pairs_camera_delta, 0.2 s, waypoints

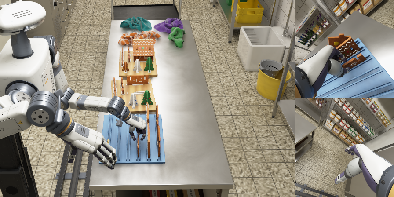R -160 174 1049, -1 81 59, 100 0 1, 96, tips 15 -12 123, 21 106 124, 4 106 125, -13 107 122, -28 104 102. L -48 201 1860, -1 81 59, -100 1 -2, 11, tips 15 -29 125, 15 -65 126, 7 -43 74, -10 -40 66, -21 -39 60. Base. Camera 2189, 1 -81 -59

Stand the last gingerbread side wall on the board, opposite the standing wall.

R: position x=+0 y=+0 z=+0 | L: position x=+0 y=+2 z=+1 rotation rx=+0.1 ry=+0.0 rz=+0.0 thumb thumb_x=+0 thumb_y=+0 thumb_z=+0 index index_x=+0 index_y=-1 index_z=+0 middle middle_x=+0 middle_y=+0 middle_z=+0 ring ring_x=+0 ring_y=+0 ring_z=+0 little little_x=+0 little_y=+0 little_z=-1 | base forward=+0 left=+0 turn_left=+0.0
